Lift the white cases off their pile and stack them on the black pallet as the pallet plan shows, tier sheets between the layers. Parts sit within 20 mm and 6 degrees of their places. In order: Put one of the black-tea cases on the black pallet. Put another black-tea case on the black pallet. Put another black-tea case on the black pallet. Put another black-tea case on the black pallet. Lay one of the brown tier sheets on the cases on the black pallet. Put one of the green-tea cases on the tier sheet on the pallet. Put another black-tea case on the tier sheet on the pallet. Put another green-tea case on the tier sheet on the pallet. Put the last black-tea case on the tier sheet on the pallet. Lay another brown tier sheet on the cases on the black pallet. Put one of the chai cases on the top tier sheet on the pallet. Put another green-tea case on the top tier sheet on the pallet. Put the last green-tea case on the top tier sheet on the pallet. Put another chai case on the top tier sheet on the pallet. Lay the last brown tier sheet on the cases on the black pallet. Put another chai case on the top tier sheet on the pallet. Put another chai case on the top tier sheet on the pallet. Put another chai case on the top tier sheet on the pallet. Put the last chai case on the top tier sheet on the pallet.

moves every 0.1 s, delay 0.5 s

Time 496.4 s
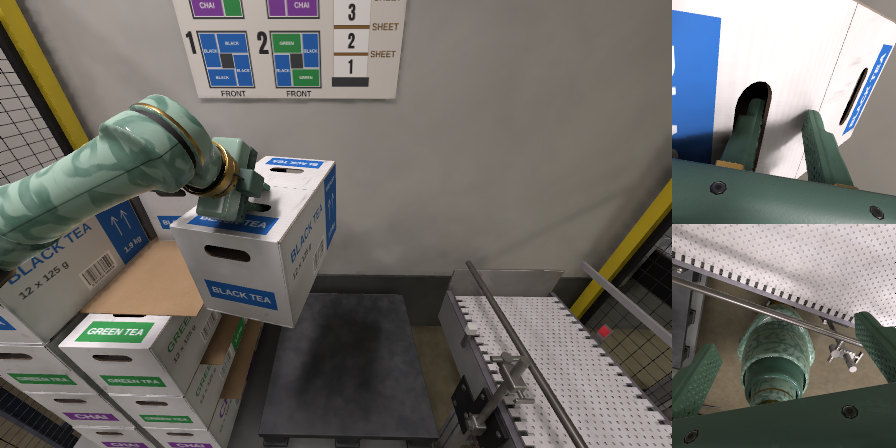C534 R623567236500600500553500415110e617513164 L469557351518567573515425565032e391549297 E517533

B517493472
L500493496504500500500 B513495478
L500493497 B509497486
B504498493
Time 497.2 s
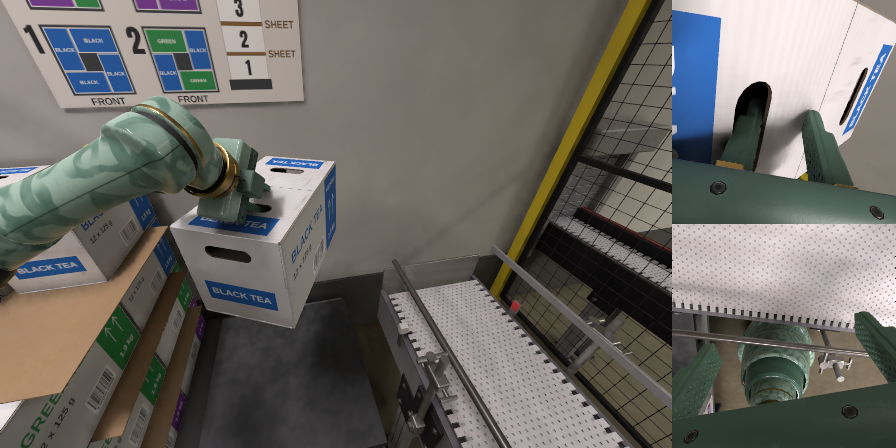C534 R623567236500600500553500415110e617513163 L469557351517567573515425565032e394549301 E517533

hold
hold
hold
hold
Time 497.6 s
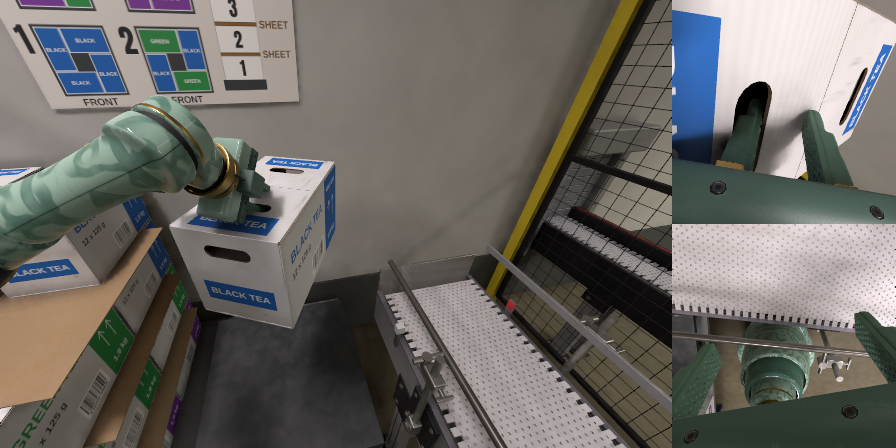C533 R623567236500600500553500415110e617513163 L469557351517567573515425565032e394549301 E517533

hold
L503501494
L507508490503498499500
L515519486503497499500
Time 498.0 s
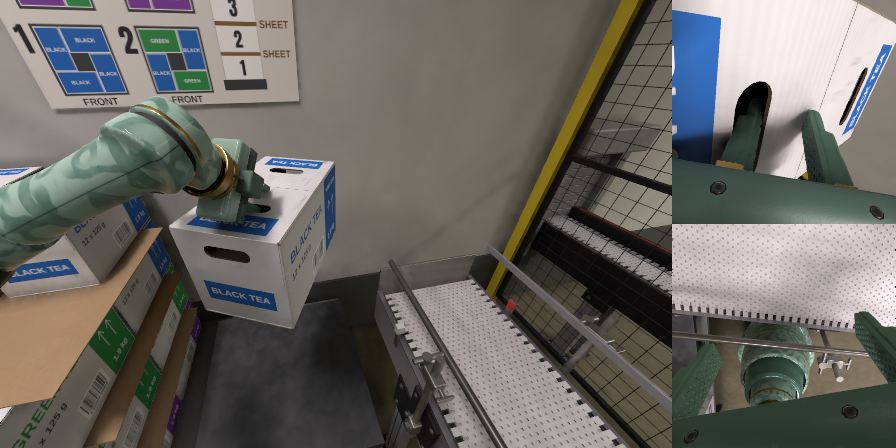C534 R623567236500600500553500415110e617513163 L469557351517567573515425565032e394549300 E517533

L519527485503497499500
L521536486503497499500
L518542488501496499500
L516544490501496500500
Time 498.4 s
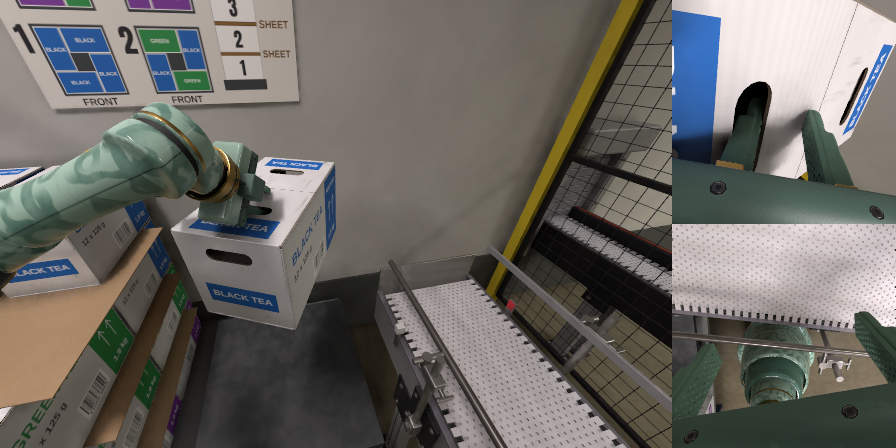C534 R623567236500600500553500415110e617513163 L470559350517566574514425564032e394550301 E517533

L517544492502496499500
L516544493502496500500
L515545494502495501500
L514545495502495501500
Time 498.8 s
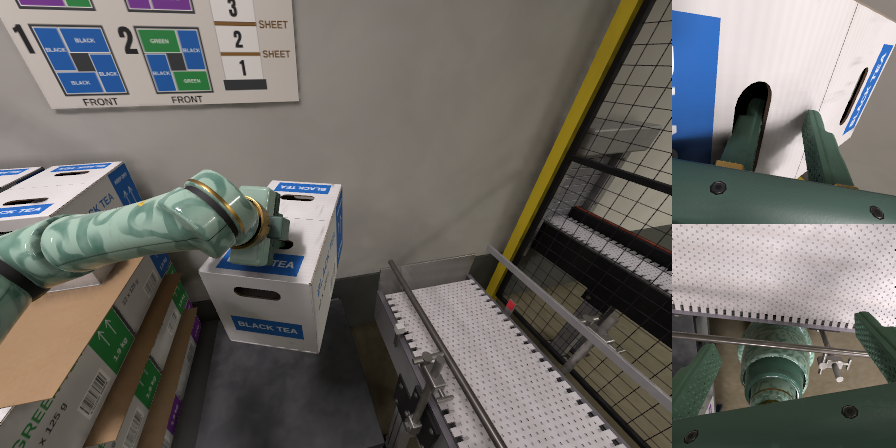C534 R623567236500600500553500415110e617513163 L477574346512565575509424564032e400556304 E517533

L514545496501495500500
L514545496501495500500
L513545496502494501500e523522497
L514545496502495501500e523520497
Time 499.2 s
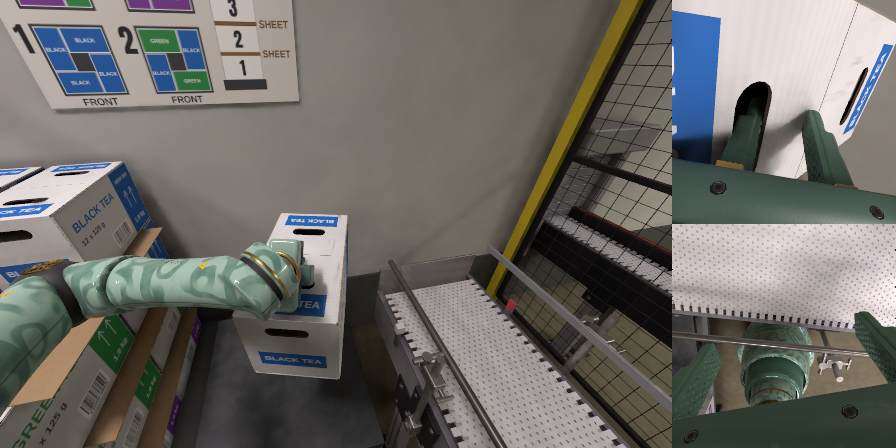C534 R623567236500600500553500415110e617513163 L484596344506565576504424565032e408568306 E517533

L513545496501495501500
L513546496501495501500
L513545496502495501500
L513545496502495501500
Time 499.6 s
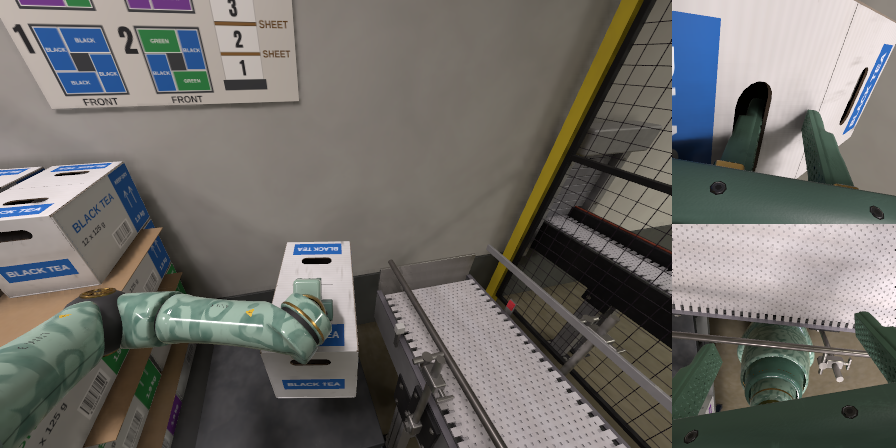C534 R623567236500600500553500415110e617513163 L490615343501565576498424565032e417581305 E517533

L513545496501496502500e531516492
L512545496501495502500
L512544497502495501500
L511543496501496502500
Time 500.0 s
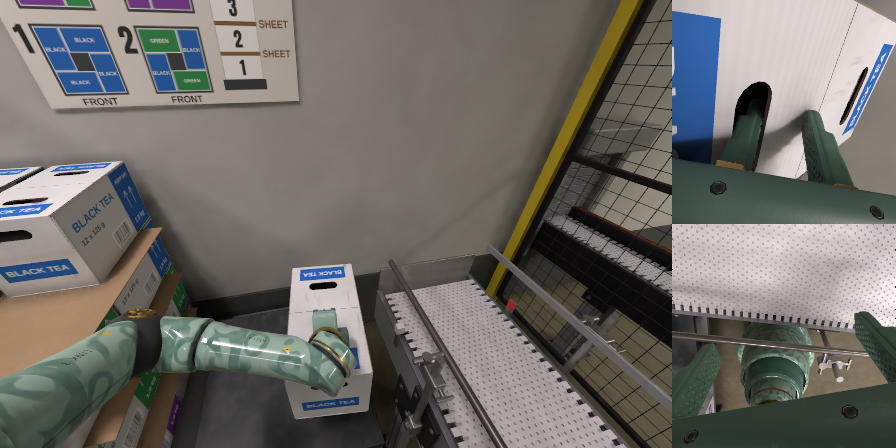C534 R623567235500600500553500415110e617513163 L497640343494565576491424565032e427590302 E517533

L509538496501497502500
L506527496
L504516496502499502500
L501505497
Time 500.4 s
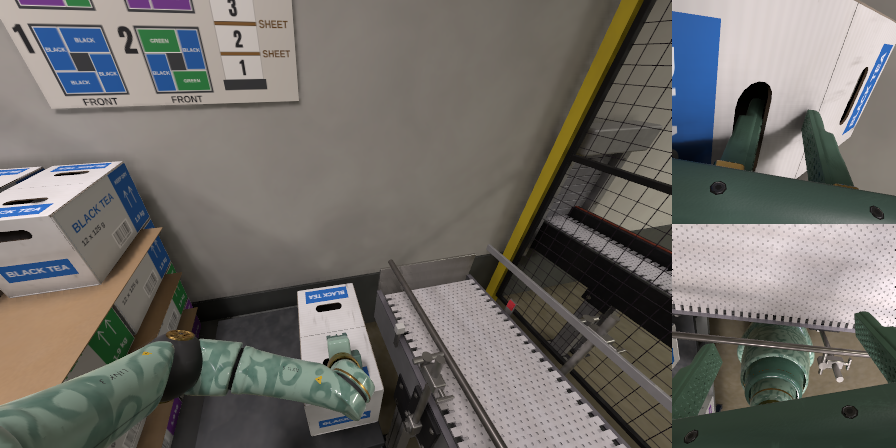C534 R623567235500600500553500415110e617513163 L502662342488565575486424564032e440598298 E517533

hold
hold
hold
hold
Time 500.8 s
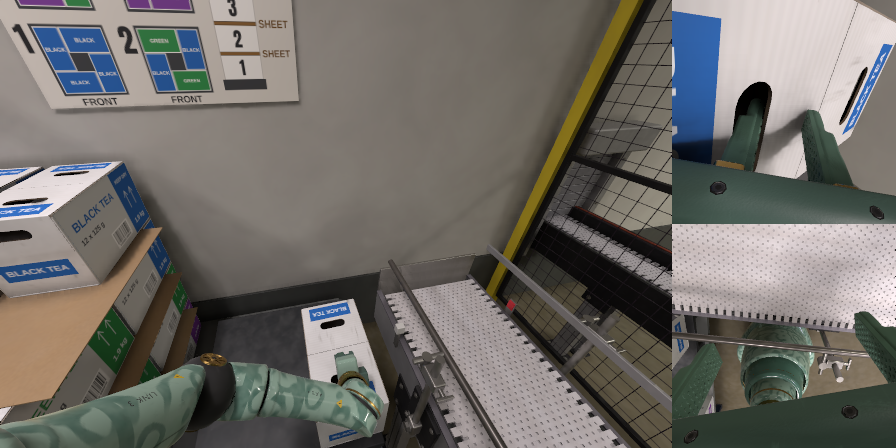C534 R623567235500600500553500415110e617513163 L506679342485566574483425564032e453603292 E517533

hold
L499500501503500501500
L497506503503500502500
L496510503
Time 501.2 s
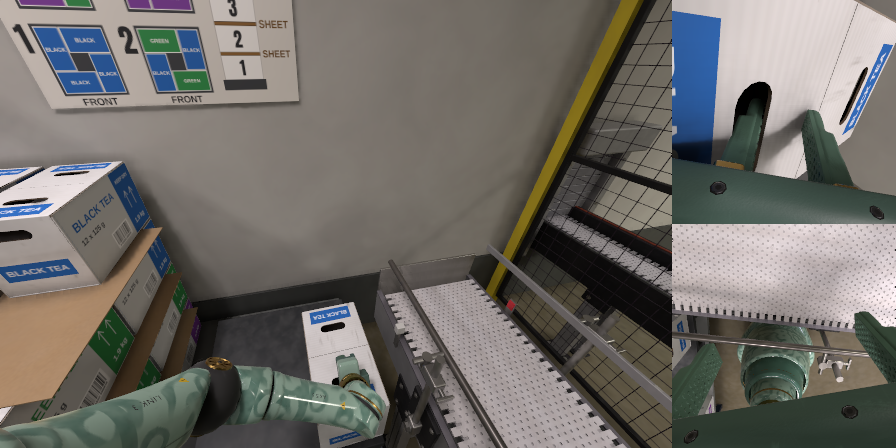C534 R623567235500600500553500415110e617513163 L506681341484567573484425565032e455604291 E517533

L497510502502501502500
L498508500
L499506499502500502500
L500505498
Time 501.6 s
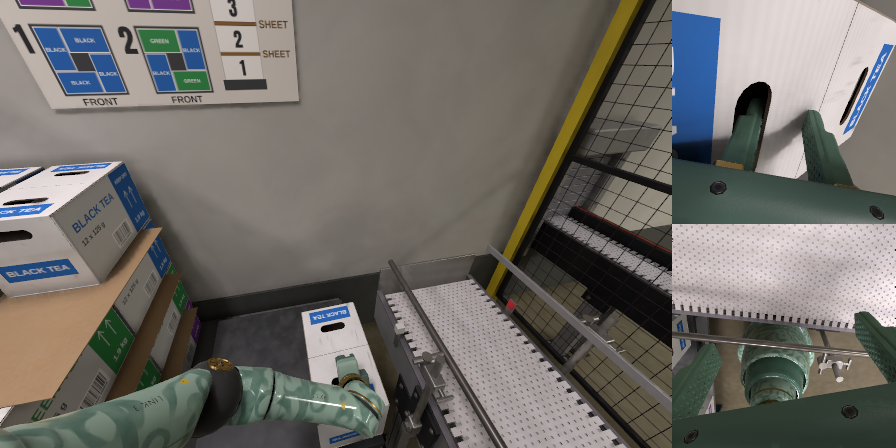C533 R623567236500600500553500415110e617513163 L506682342484566573483425564032e456604291 E517533

L500502498
L500500497
hold
hold
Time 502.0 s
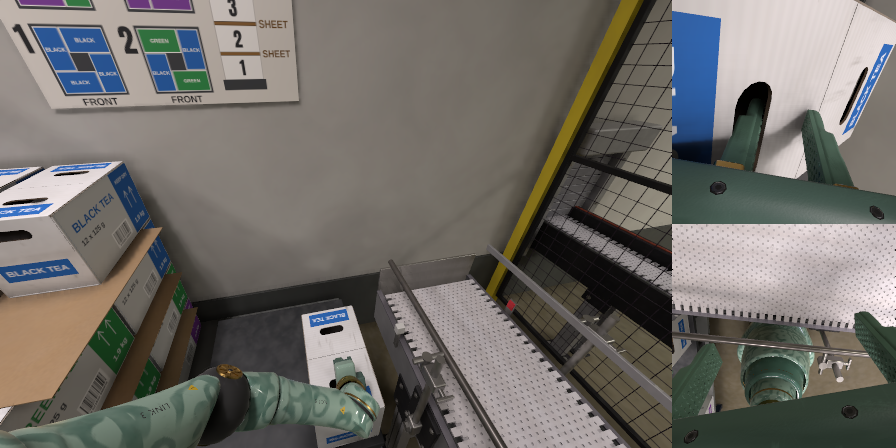C534 R623567235500600500553500415110e617513163 L505689344485567573485425565032e459605289 E517533

hold
L501502500498500500510e504496503
L503499501495499499506e501494507
L503499499492499498500
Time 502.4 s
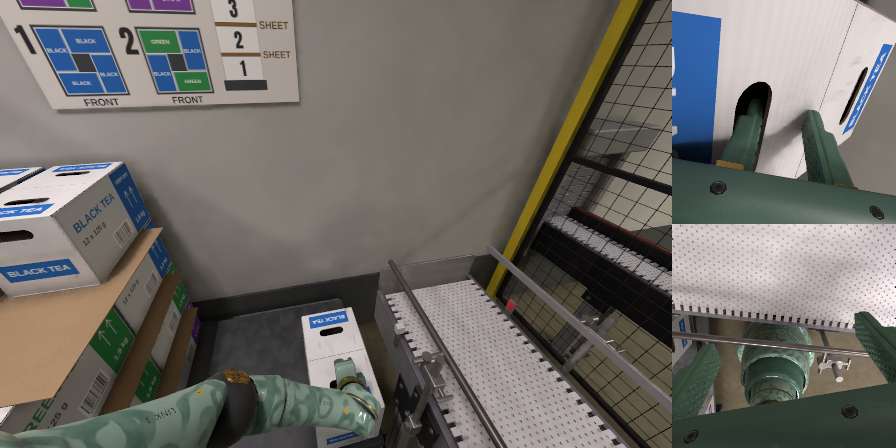C533 R623567236500600500553501415110e617513163 L505690344483567572485426565032e462605287 E517533

L503498495490500497500
L502491489486500496500
L503482483485500496500
L505473479489500497500
L504465478
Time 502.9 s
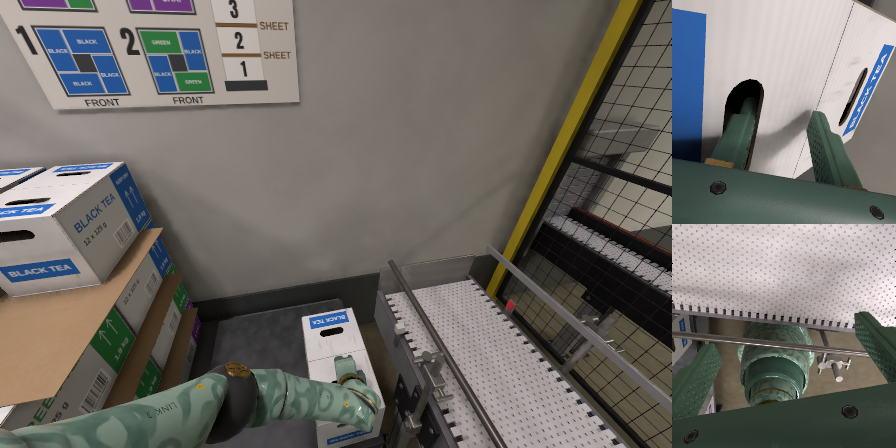C533 R623567236500600500553501415110e617513164 L505690345484570569484429569038e462604290 E517533

L495458482e474492510
L483455489499500501500e469488511
L474454497499501502500e464486511
L469455502e462484511
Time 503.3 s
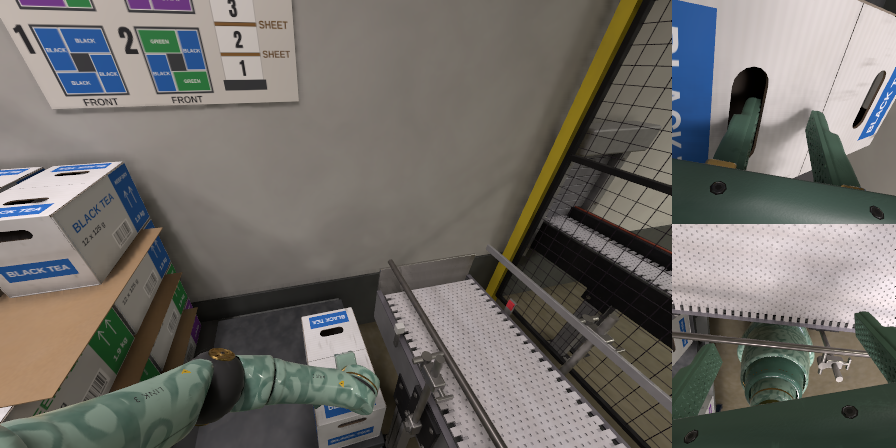C533 R623567236500600500553501415110e617513163 L506688342487581557481441579039e455601294 E517533

L466456505500501502500
L464456508500501502500
L463457509499501502500
L462458510499500502500
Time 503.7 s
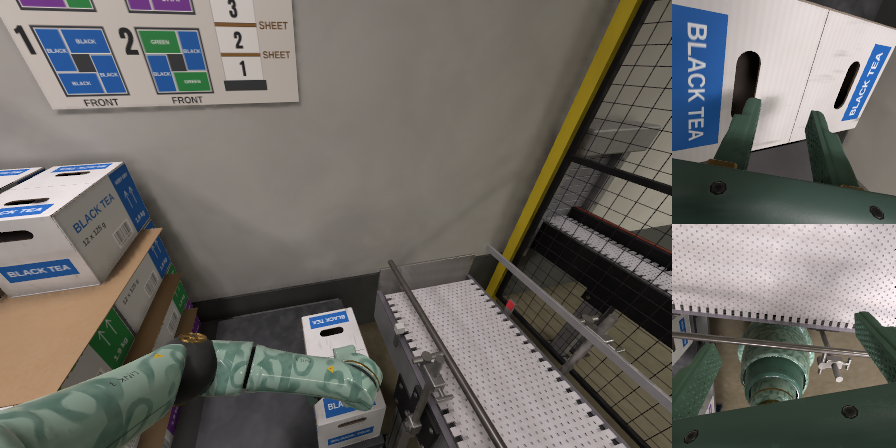C533 R623567236500600500553501415110e617513163 L505669334488585552481447582038e443598299 E517533

L461459511499500503500
L461460511499501503500
L461460511
L461460512500501502500
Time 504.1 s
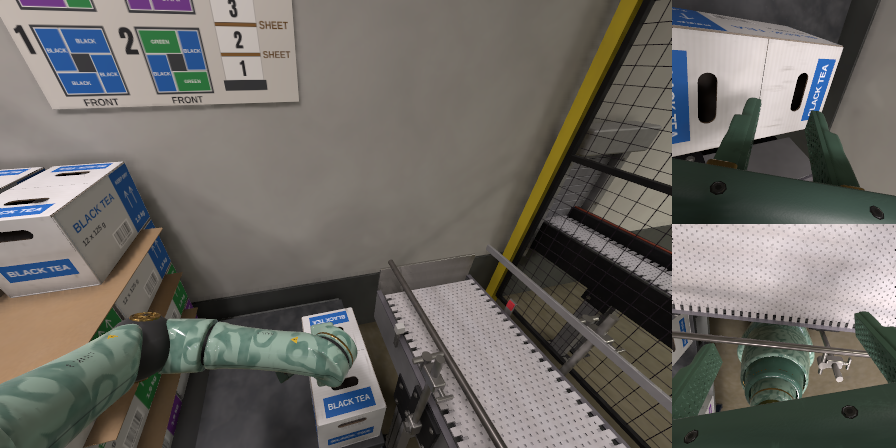C533 R623567236500600500553501415110e617513163 L491650336488584552484446583038e427590302 E517533

L461460512500501502500
L461460512499501502500
L461460512499501502500
L461460513499501502500
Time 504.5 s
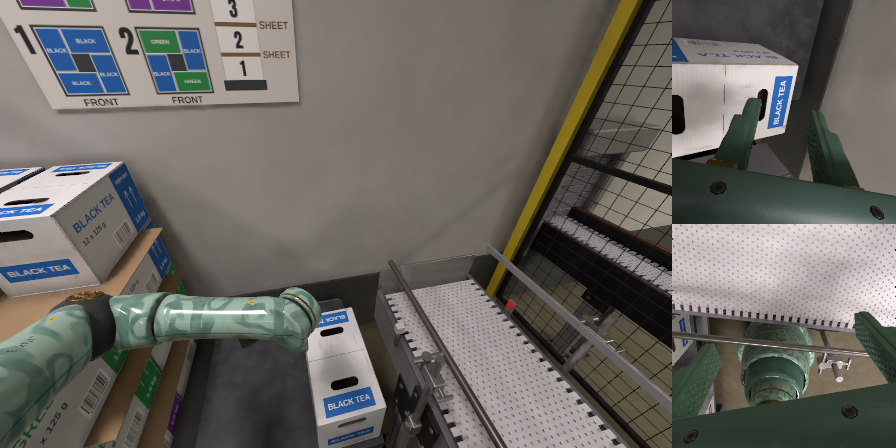C533 R623567236500600500553501415110e617513163 L476632341486584552486446583038e411580303 E517533

L462461513500501502500
L462461513500501502500
L462460513
L461460514500501502500
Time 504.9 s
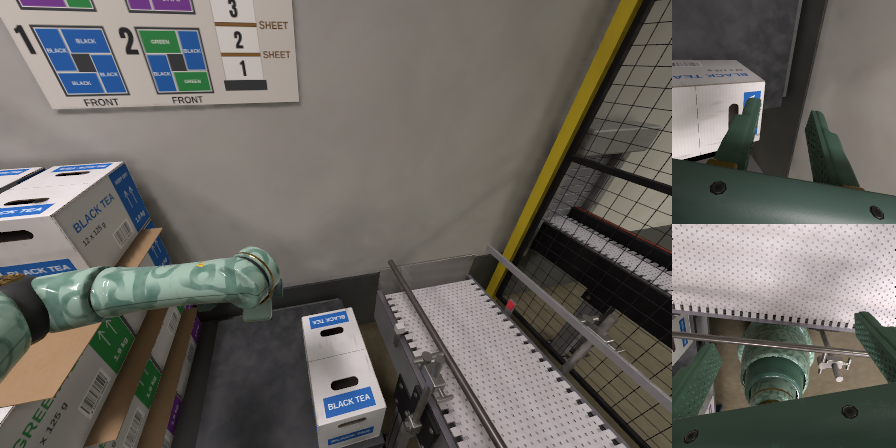C533 R623567236500600500553501415110e617513163 L461617346486584552489446583038e397568300 E517533

L461461514
L462461514500501502500
L462460514500501502500
L461461514500501502500
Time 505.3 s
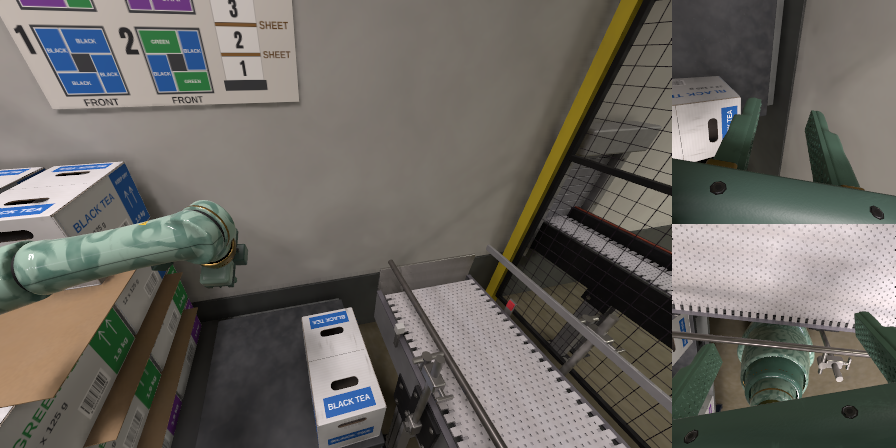C533 R623567236500600500553501415110e617513163 L445600352485584552492446584038e386557293 E517533

L461462514500501502500
L461462515500501502503
L460463516500501502500
L460464517500501502500
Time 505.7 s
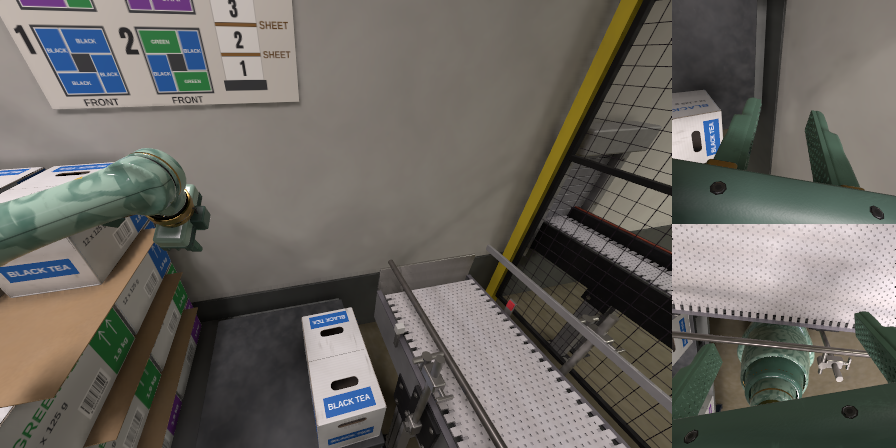C533 R623567236500600500553501415110e617513163 L427581358484584552495446584038e380550286 E517533

L459468519e504492506
L461474521500501502500
L468483520
L477493516501501501503
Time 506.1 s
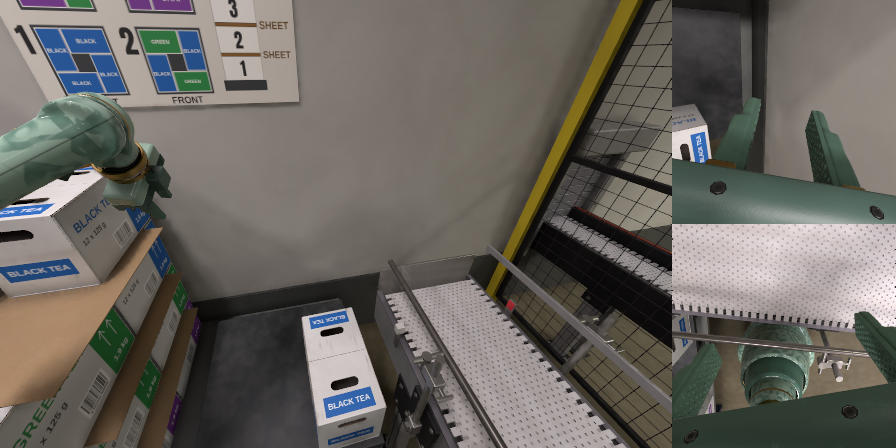C533 R623567236500600500553501415110e617513163 L410565365483584552498447585041e378546283 E517533

L488498509501500501500
L496500503
hold
hold
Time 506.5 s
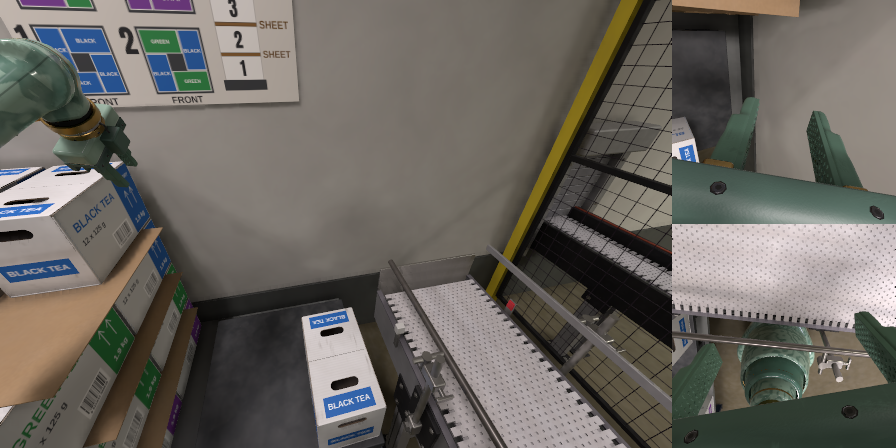C533 R623567236500600500553501415110e617513163 L395552372482584552500447585041e380542287 E517533

hold
hold
hold
hold
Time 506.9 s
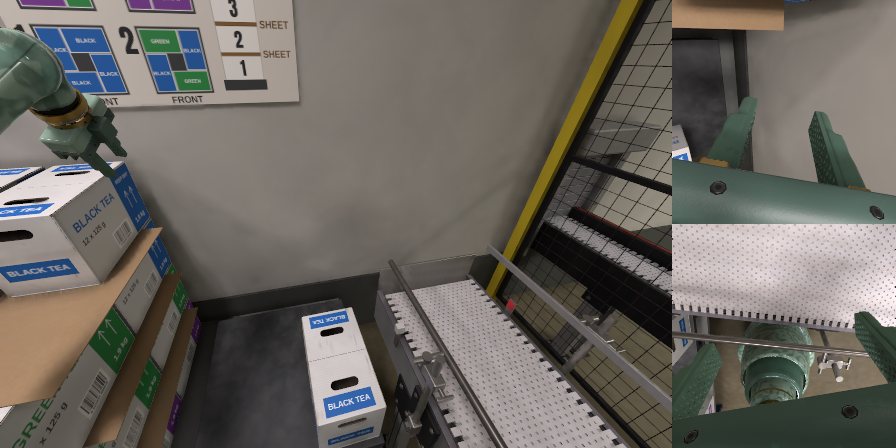C533 R623567236500600500553501415110e617513163 L387549377482584552502448585044e382542289 E517533

L500500501
hold
hold
L500500500
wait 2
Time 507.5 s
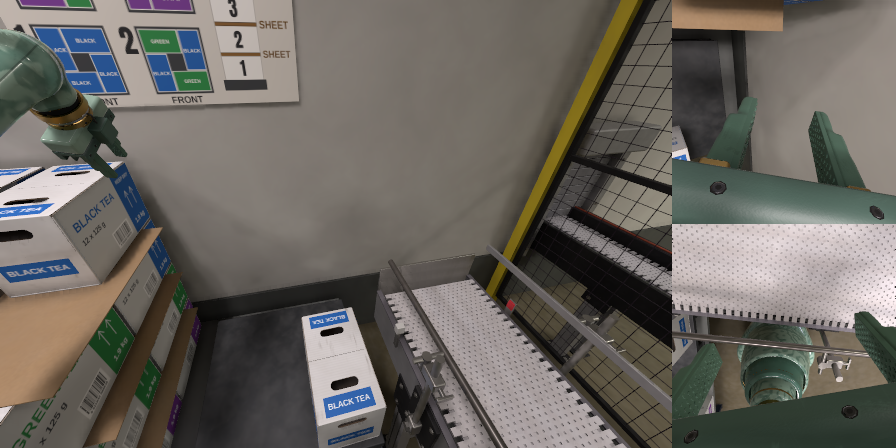C533 R623567236500600500553501415110e617513163 L387549377482583552502447585044e382542289 E517533

B504502507
B510504518
B516507530
L499501502500500500500 B520510539
B523512545
B525513548
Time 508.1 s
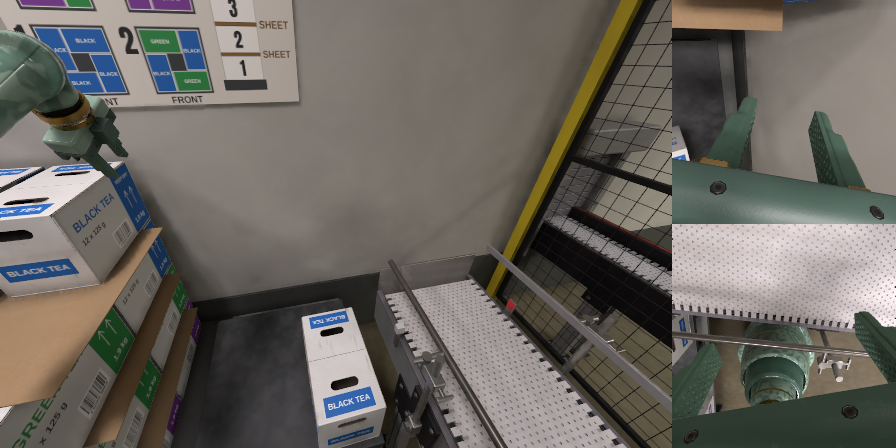C533 R623567236500600500553501415110e617513163 L387550378482583552502447585044e383542289 E517533

B525512547
B522511541
B517509532
B511505521
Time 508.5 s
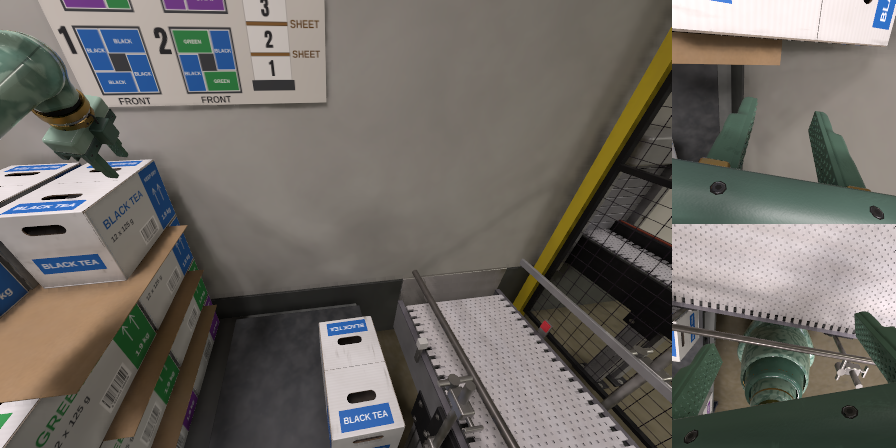C533 R623567236500600500553501415110e616513160 L387550378481583552502447585044e384542290 E517533

B505502510
hold
hold
hold
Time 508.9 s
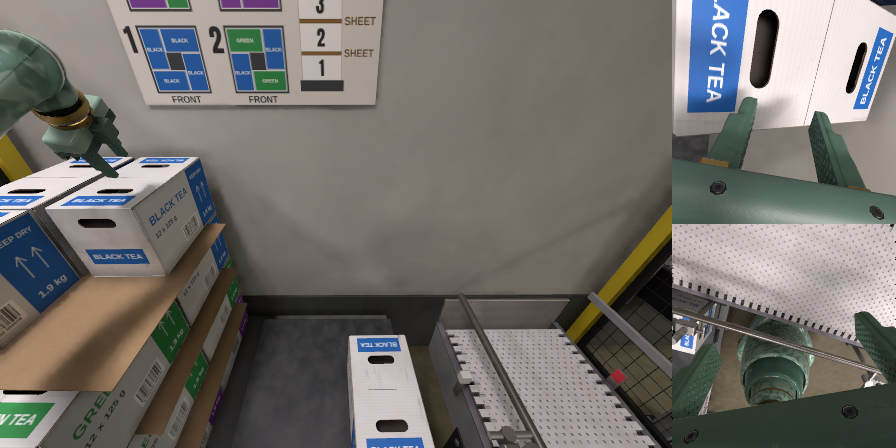C534 R623567235500600500553500415110e617513160 L387550378482583552502447585044e384542289 E517533

L499501501
L498507507
L496513513
L495518516
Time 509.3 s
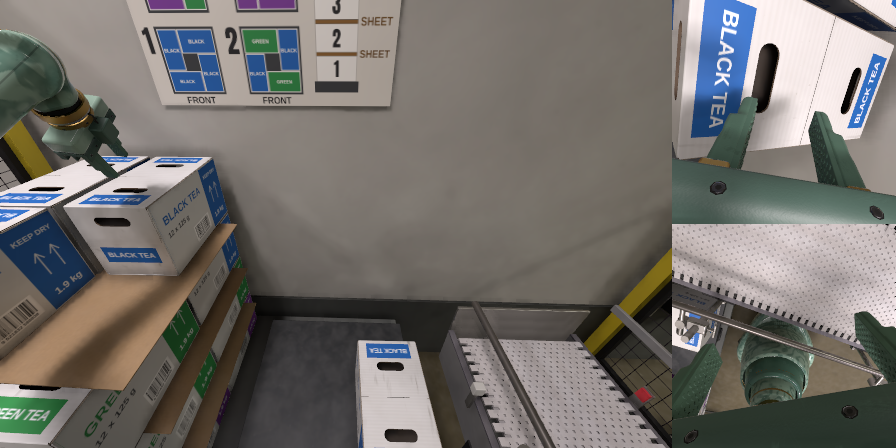C533 R623567236500600500553500415110e617513163 L387549378482583552502447585044e382542289 E517533

L496519514
L497512508
hold
hold
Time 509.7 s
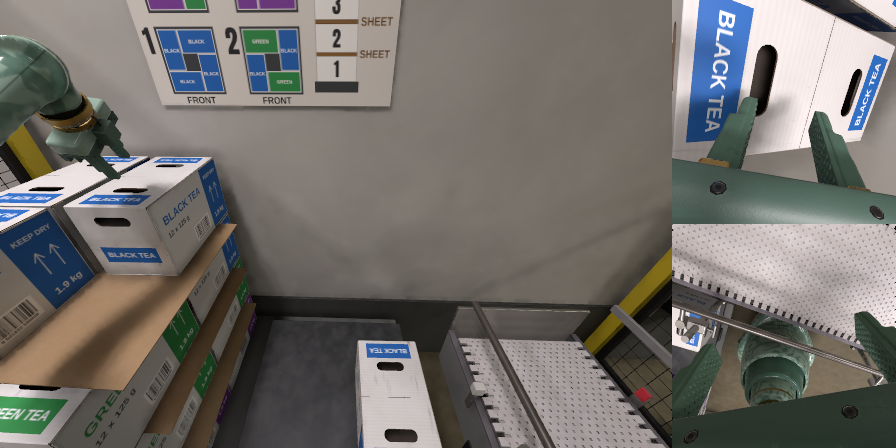C533 R623567236500600500553501415110e617513163 L386552380482583552501447585044e383543290 E517533

hold
L499504503
L498509506
L498511507
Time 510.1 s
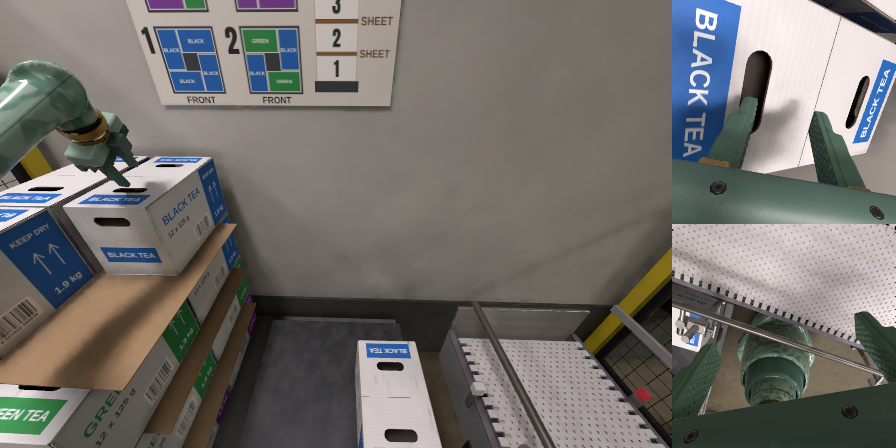C533 R623567236500600500553501415110e617513163 L385558384482583552502447585044e385544292 E517533

L497511507
L498510507
L498509507
L498508508
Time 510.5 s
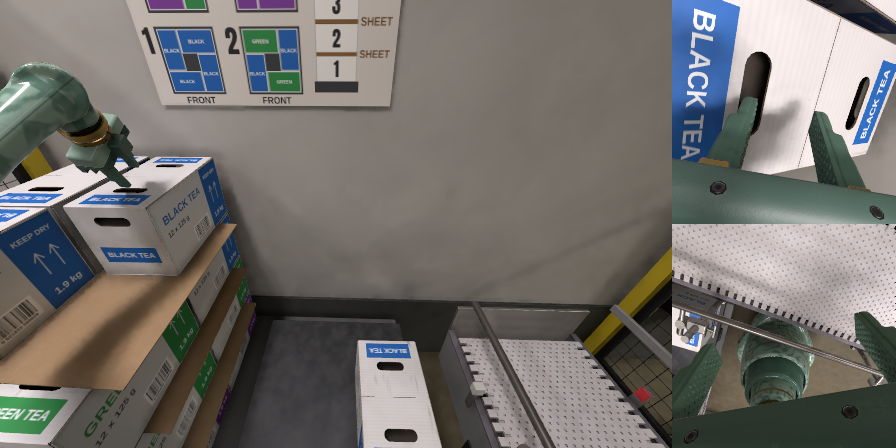C533 R623567236500600500553501415110e617513163 L384559385482583552502447585044e385545292 E517533

L498508508501500500500
L497508508504500500500
L496509508509500500500
L497507507514500500500
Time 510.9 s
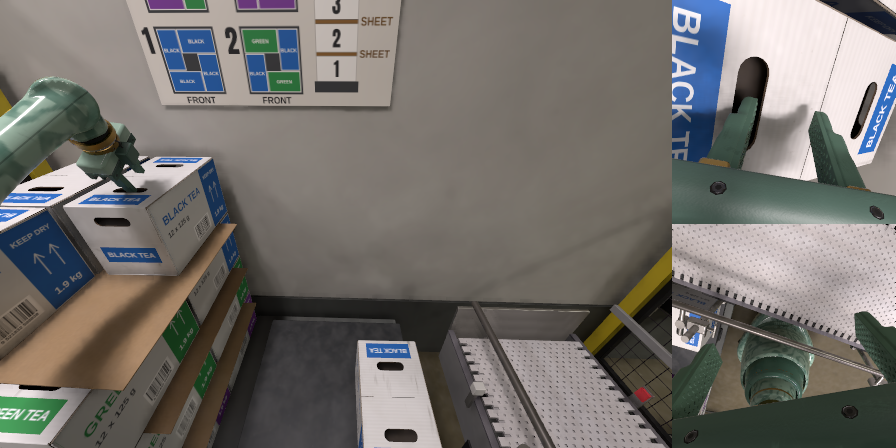C533 R623567236500600500553501415110e617513163 L383564389482583552501447585044e386546293 E517533

L498504506516500500496
L499499502515500500500
L500497501513501500496
hold
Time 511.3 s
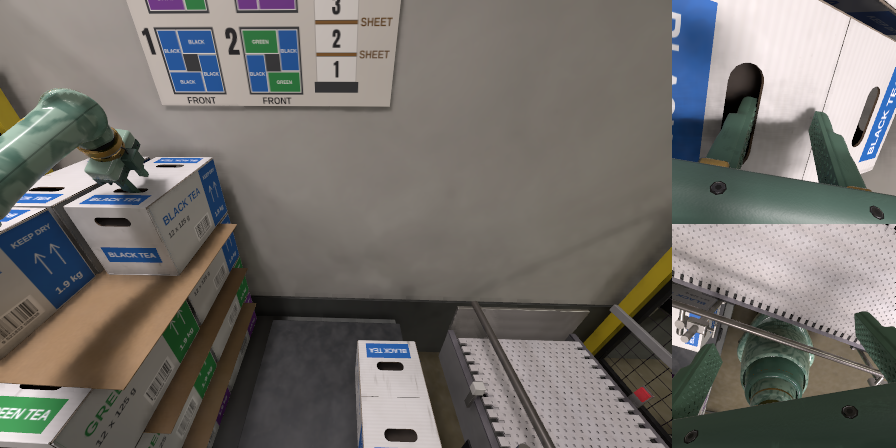C533 R623567236500600501553501415110e617513164 L382567392482581555501444583045e387547295 E517533

L501498501503501500496
hold
L500497501503500500496
hold
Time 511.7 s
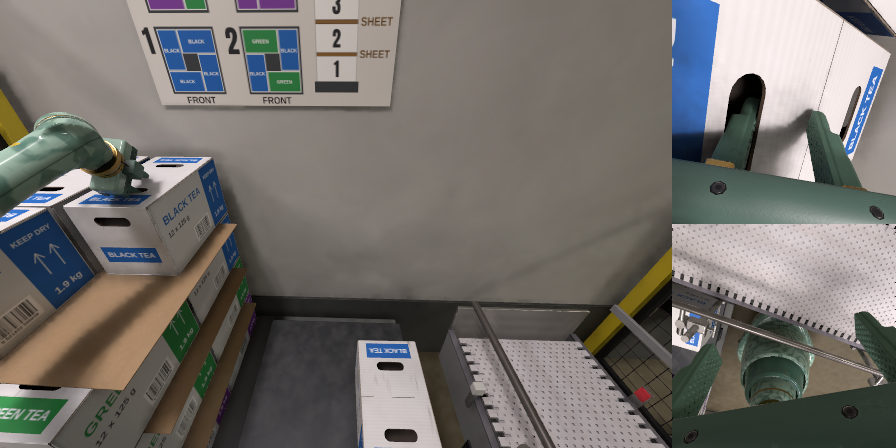C533 R623567236500600500553501415110e617513163 L381569394481568571501428570037e381550287 E517533

hold
L501490500
L500481498
L500471495
L501462490
L510455486
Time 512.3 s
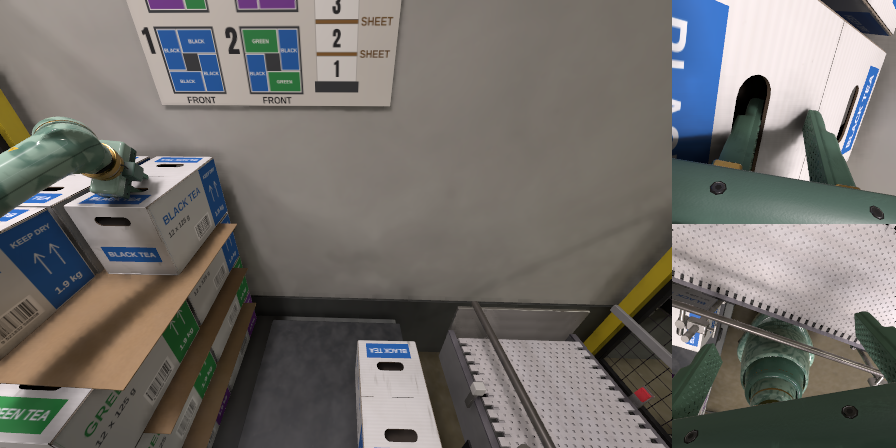C533 R623567236500600500553501415110e617513163 L382569394482567572502427568034e379549285 E517533

L521457486507498499500
L537464489507497499500
L549471492508496499500
L556477493507497498500
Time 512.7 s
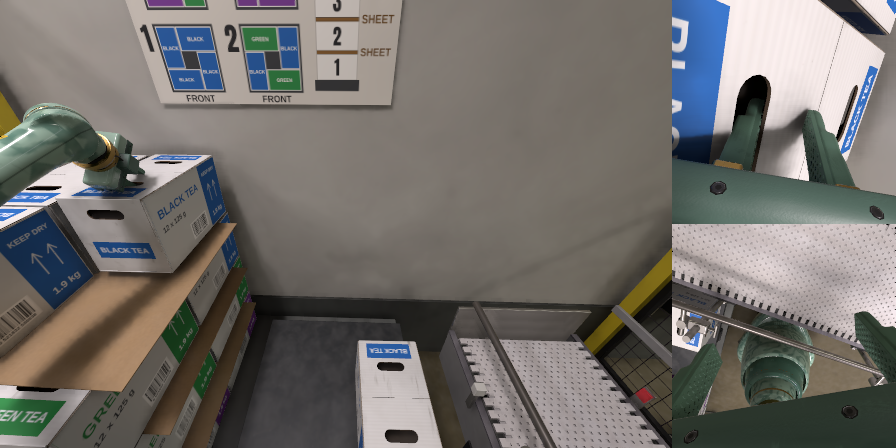C534 R623566235500600500553500415110e617512162 L382566392482570570502430571034e380549285 E517533

L557481494506496499500e515498517
L557485494506496499500
L558486495506496499500
L558489495506496499500
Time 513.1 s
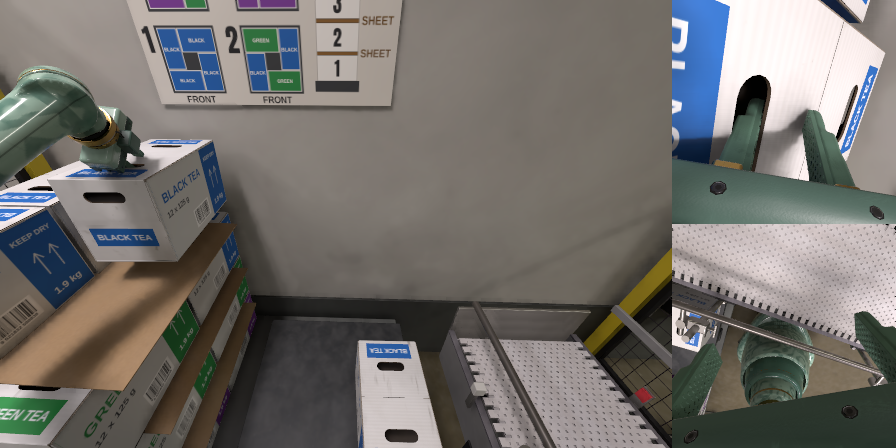C534 R623566235500600500553500415110e618513163 L389553388478569569499429570034e382546287 E517533

L558491495506495500500
L557495494506494500500
L557498494506494500500
L556502494506494500500
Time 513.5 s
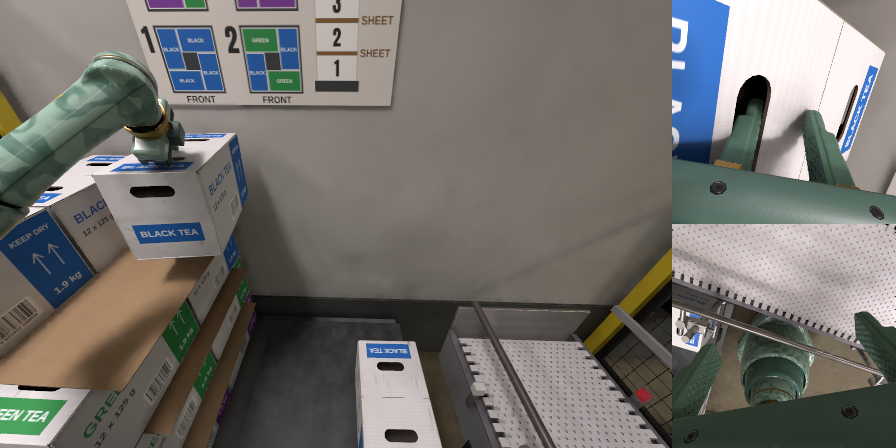C534 R623566235500600500553500415110e617513163 L415548385471568567492428569034e390546297 E517533

L555506493506493500500
L552513491505491500500e537493512
L548520490505491500500e535485509
L540528489504490501500e532486506
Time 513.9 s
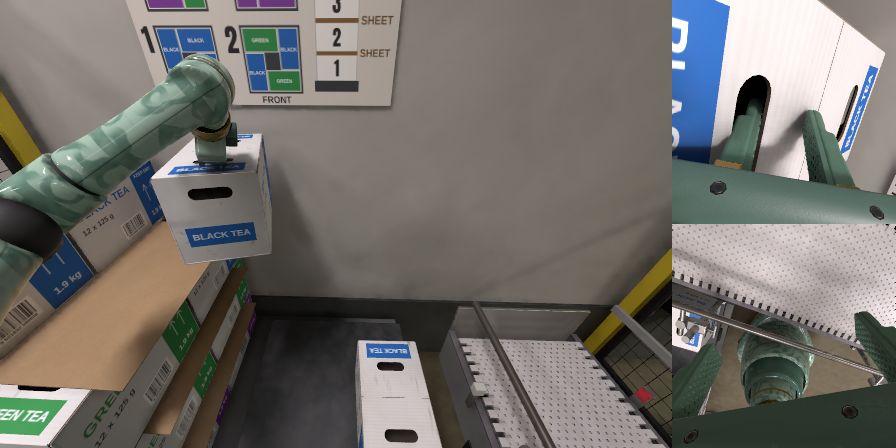C534 R623567235500600500553500415110e617513163 L439549384464568563485428568034e405544308 E517533

L533535488503488501500e532490504
L525541488503487501500e532500504
L521543487504487501500e531511503
L517545485503487501506e530516502
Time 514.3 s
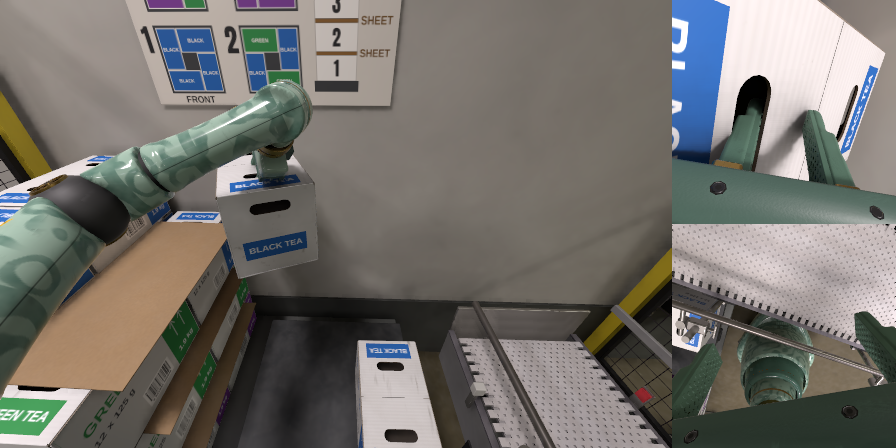C534 R623567235500600500553500415110e617513163 L461557382454567558474428564033e423542316 E517533

L514545482502486502500e531516500
L512545479503485502500e529518498
L510545476503484502500e528520496
L508544473503484501500e526520496
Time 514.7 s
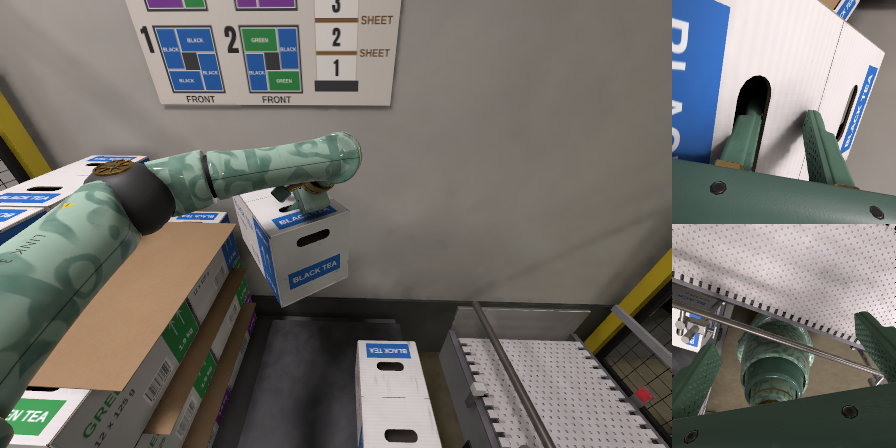C534 R623567235500600500553500415110e617512163 L472573378444567549463427558033e438538318 E517533

L505543470502484502500e522520494
L503541466502484502500e519519494
L501539462502484502500e515518495
L499537460502484502500e509516495
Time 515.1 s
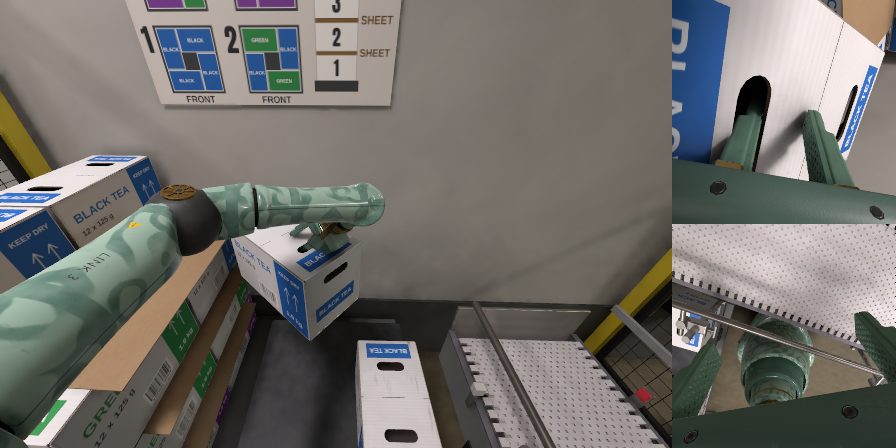C534 R623567235500600500553500415110e617513163 L479598370432567532449427545033e452546318 E517533

L496536458502484502500e505516496
L494534457502486502500e501515497
L494533456501488502500e500516496
L496532455499489503500e502518494
